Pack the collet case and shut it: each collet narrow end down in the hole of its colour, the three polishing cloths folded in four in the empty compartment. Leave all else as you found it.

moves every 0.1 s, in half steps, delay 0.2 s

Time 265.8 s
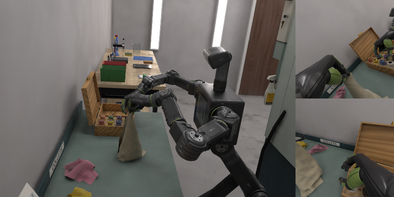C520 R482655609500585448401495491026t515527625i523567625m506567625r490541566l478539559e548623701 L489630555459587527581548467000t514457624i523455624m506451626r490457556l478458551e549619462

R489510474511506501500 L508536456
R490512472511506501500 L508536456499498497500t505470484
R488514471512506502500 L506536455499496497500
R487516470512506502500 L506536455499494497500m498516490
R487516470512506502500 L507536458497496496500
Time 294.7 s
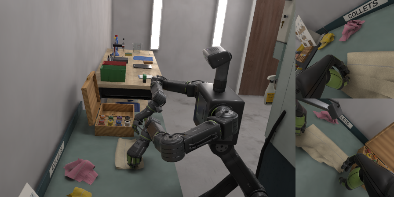C520 R502678597507600502402507483024t515527624i524566625m506566625r490540566l478539559e525627678 L496691536503600504570495571005t515466624i524446626m506446625r490460566l478461559e533631479

Lt500496500m500505500
Lt500494500
Lt500493499
Lt500492499
Lt502485495i497507497m499508496r500500499
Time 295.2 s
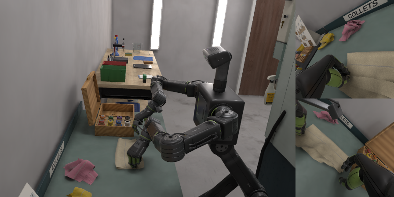C520 R502678597507600502402507483024t515527624i524566625m506566625r490540566l478539559e525627678 L496691536503600504570495571000t515464625i525451625m506451626r490460566l478461559e533631479

Lt503473489i495513494m498513492r500500497l501500497
Lt505465482i494517492m498518489
L503498499r500500497
L505494498501506503500m497516490r500500497l501499498
L508490498500510504500t505469484l501499498
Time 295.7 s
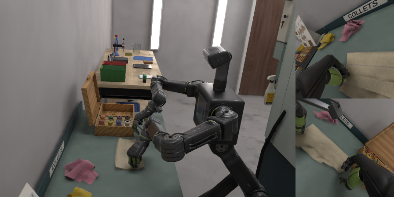C520 R502678597507600502402507483024t515527624i524566625m506566625r490540566l478539559e525627678 L496691536503600504570495571000t514459624i522454624m507453626r490460563l479461557e533631479

L511488497502514505500r500500497l500499498
L511486497501516507500r500500497l500500498
L511486497501516507500l500500498
L511486497502516505500r500499498l500499498
L510488499502514505500r500499498l500499498
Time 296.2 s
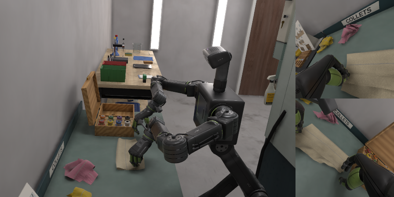C520 R502678597507600502402507483024t515527624i524566625m506566625r490540566l478539559e525627678 L498689535499600504579498562000t514458624i522455624m506453626r490460559l479460553e536629474

L508490498502510505500
Lr500499499l500499499
L503496499
Lr499498499
hold
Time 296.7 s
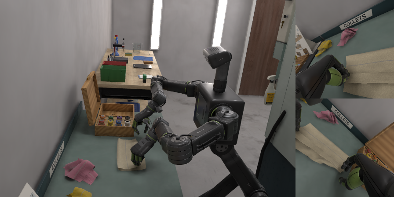C520 R502678597507600502402507483024t515527624i524566625m506566625r490540566l478539559e525627678 L499687534496600506583500556000t514458624i522455624m506453626r490458556l478458551e539628471

L502494501500502500500
R504496502497500501500 L503486504501506503500
R506496506495500502500 L502476505500512504500
R506496510492500502500 L502468508502516505500
R508494511489500503500 L502460508502518508500
R508494514489500503500 L502454508501522510500
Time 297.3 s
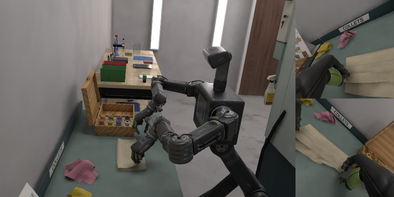C520 R503677598506600499402506483024t515527624i524566625m506566625r490540566l478539559e526627679 L499684535494600506586502550000t514458624i522455624m506453626r490457556l478458551e539627470

R508494515488500505500 L502448513502526508500
R507494517486502504500 L502446517502526508500
R507492517483502502500 L501446519501526510500
R506490522481500501500 L501446523501522507500
R507492524479500500500 L502446526502518505500
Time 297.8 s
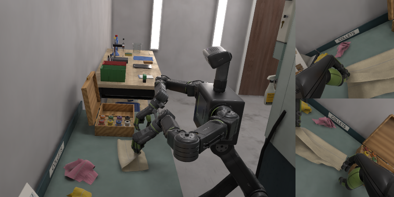C520 R504676601503599487401501484024t515527624i524566625m506566625r490540566l478539559e533628688 L499671539488599511595508530000t514458624i522455624m506453626r490457556l478458551e544621466

R506492526479500498500 L500448530502518505500
R505490525479500498500 L500450530502518505500
R505492523478502499500 L499450531502518505500e495470509
R505492523479502500500 L502452530502518505500
R505492523480500498500 L503450529502518505500
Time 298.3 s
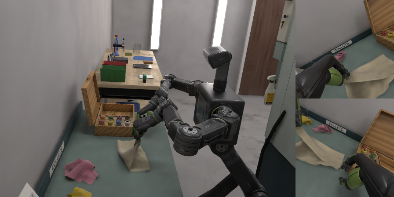C520 R505674608503594466401498485024t515527624i524566625m506566625r490540566l478539559e550629702 L498655547485598515598514511000t514458624i522455624m506453626r490457556l478458551e544613467

R504492522479500498500 L501450528502518505500
R502492522480500498500 L499454527502516505500
R503494520482502499500 L498458524502514505500
R505494516485502499500 L500464521502512505500
R504494514488500498500 L503472515501510503500
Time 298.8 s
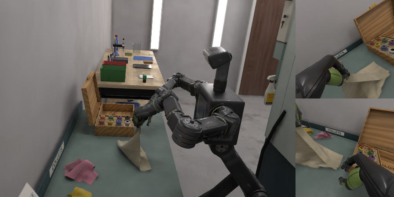C520 R506672613504586449401496486024t515527624i524566625m506566625r490540566l478539559e565627709 L498643555482597518598519496000t514458624i522455624m506453626r490457556l478458551e542607469

R502494508491500500500 L501478510501508503500
R502496505495500502500 L501484507501506503500
R504498502497500501500
hold
L504498497
